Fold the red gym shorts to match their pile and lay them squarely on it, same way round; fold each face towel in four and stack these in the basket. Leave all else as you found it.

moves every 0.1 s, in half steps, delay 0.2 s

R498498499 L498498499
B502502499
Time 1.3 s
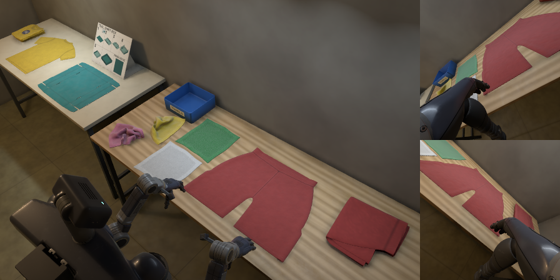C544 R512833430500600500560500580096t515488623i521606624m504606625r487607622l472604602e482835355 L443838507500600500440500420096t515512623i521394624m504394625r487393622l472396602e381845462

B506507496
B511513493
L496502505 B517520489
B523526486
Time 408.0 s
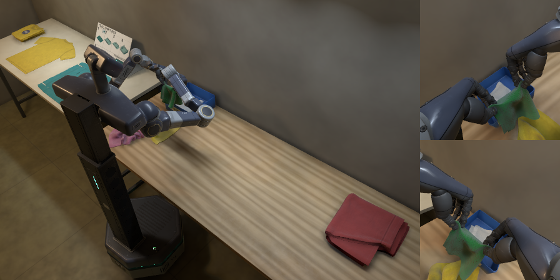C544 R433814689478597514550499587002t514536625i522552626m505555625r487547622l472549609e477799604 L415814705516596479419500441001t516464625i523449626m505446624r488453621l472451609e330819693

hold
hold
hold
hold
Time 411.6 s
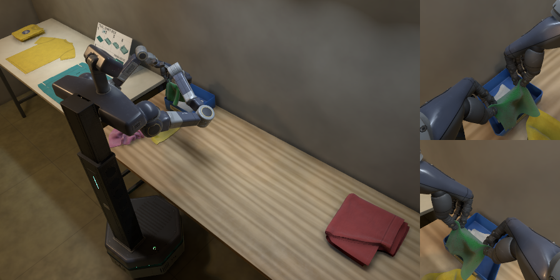C544 R441814697474596515550500586002t514536625i522552626m505555624r487547622l472549609e477800605 L423814713512598482417500444001t516464625i523449626m505446624r488453621l472451609e336814696

R529502524505500504500e500500500 L524502526510506507500
R522504514504500506500e499508497 L516504518510508507500
R513510506504500506500e498514495 L509510510509508504500
R505528498504500506500e498526486 L501526503509508504500
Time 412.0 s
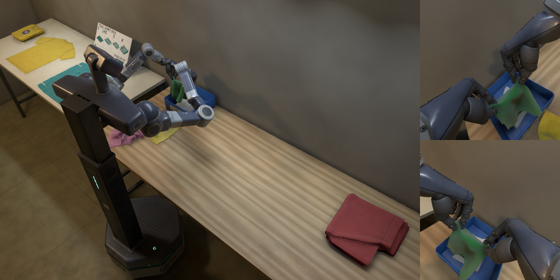C544 R447815703470594517550500586002t514536625i522552626m505555624r487547622l472549609e476800605 L429815719507599487414500449001t516464625i523449626m505446624r488453621l472451609e340809698

R501544494504500506500e496536480 L496544498511508505500
R499554493504500506500e495540476 L494554495511508505500
R496554489504500506500 L491556491511506505500
R489544480 L483546484507504503500
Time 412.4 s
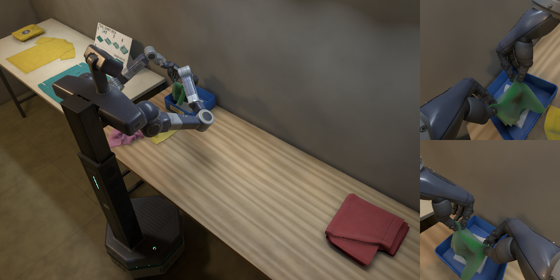C544 R447824703466592520550500586002t514536625i522552626m505555624r487547622l472549609e476807601 L429823719503600494411500455001t516464625i523449626m505446624r488453621l472451609e339813696

R480532471 L474534475e473526486
R473526466 L468528473
R475524467 L468524473
R484524477 L478524481499500502500
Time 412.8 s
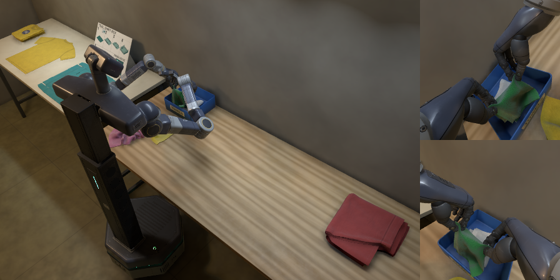C544 R442832698465591521550500586002t514536625i522552626m505555624r487547622l472549609e474814596 L425832715502600497410501456001t517464625i523449626m505445624r488453621l472451609e334820693

R495524487 L487526490
R501524494497500501500 L495526498498500504500
R503522497 L497524503
R503512497499500502500 L497514503
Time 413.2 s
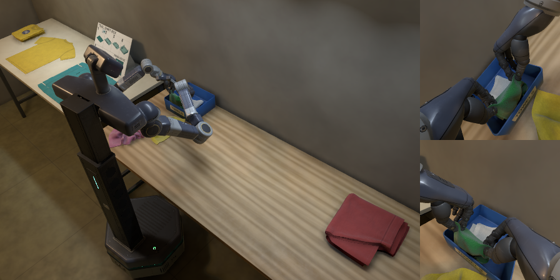C544 R440838695464591520550501586002t514536625i522552626m505555624r487547622l472549609e473818593 L422837712501600496410499456001t517464625i523449626m505445624r488453621l472451609e331824690

hold
R502498496
hold
hold
hold
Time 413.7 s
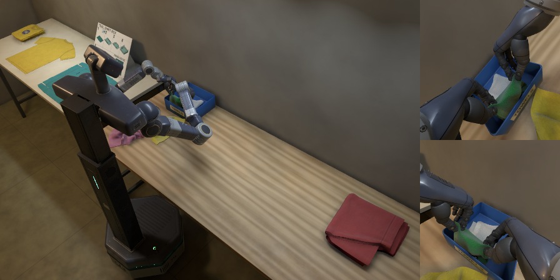C544 R440839696464591520550502586002t514536625i522552626m505555624r487547622l472549609e472819593 L422839712501600495410499456001t517464625i523449626m505445624r488453621l472451609e331825689

R509500504497500501500e505488504 L505502509499500502500
R517502512e507484510 L512504516498500504500
R522504519497500503500 L516506523498500505500
R525506522496500505500 L519508526496500505500
R526510525496500505500 L523512528496500505500
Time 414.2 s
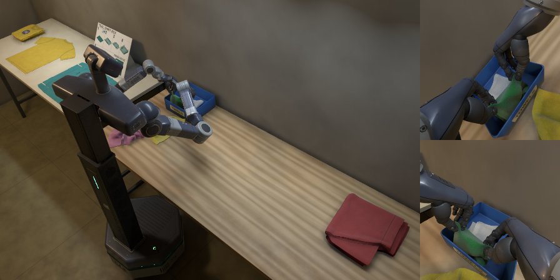C544 R442840698463591518550503586002t514536625i522552626m505555624r487547622l472549609e473817595 L424840714499600494410497457001t517464625i523449626m505445624r488453621l472451609e334823691

R528514526496500505500 L523514528496500505500
R528516526496500505500 L523518528495500506500
R528520526493500506500 L524522530495498506500
R528526526493500506500 L524528530496498505500
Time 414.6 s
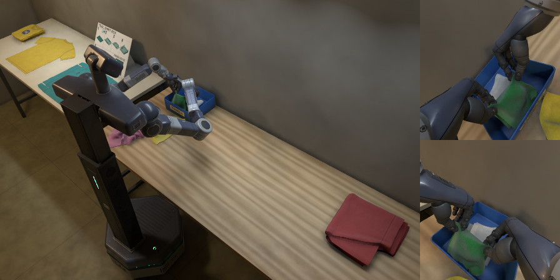C544 R447843704459590515550509586002t514536625i522552626m505555624r487547622l472549609e472815599 L429843720496599490410492457001t516464625i523449626m505446624r488453621l472451609e340819693

R526530525496500505500 L523532528496500505500
R525534522497500503500 L519534526496500505500
R525534522497500503500 L520534524498500505500
R523532521497500503500 L518534523498500504500
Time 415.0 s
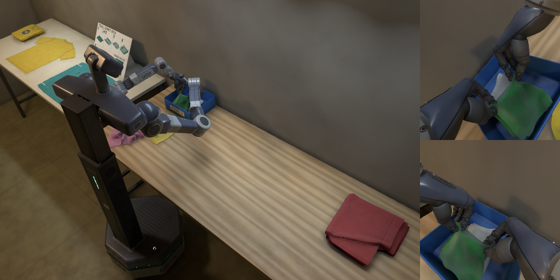C544 R453849710456589510550515585002t514536625i522552626m505555624r487547622l472549609e470814604 L435849726491598485411486457001t516464625i523449626m505446624r488453621l472451609e347815694

R520530518498500504500 L516532523499500502500
R519526515498500504500 L513528519499500502500
R518524513 L512526516499500502500
R515520511498500499500 L509522515499500502500
